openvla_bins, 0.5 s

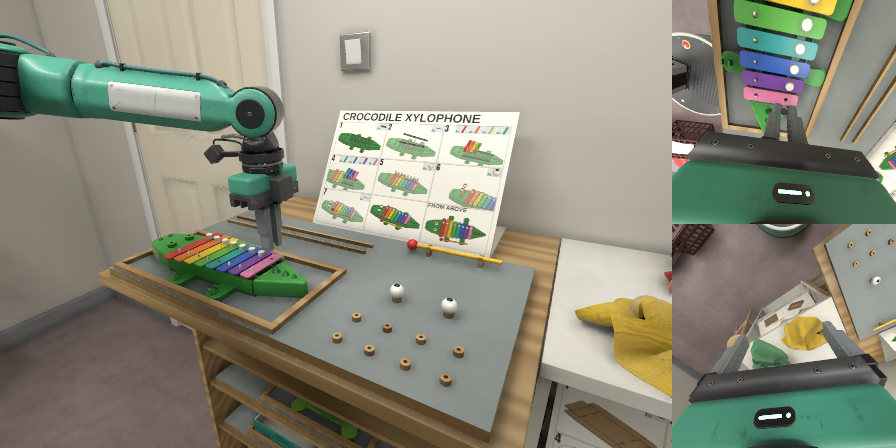R 318 -37 215, 4 93 36, -57 -28 77, 110. L -109 27 621, 4 93 36, 54 -32 78, 10. Base. Camera 336, -4 -93 -36

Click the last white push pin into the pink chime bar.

128 128 128 128 128 128 255 126 130 131 128 128 128 0 128 128 128
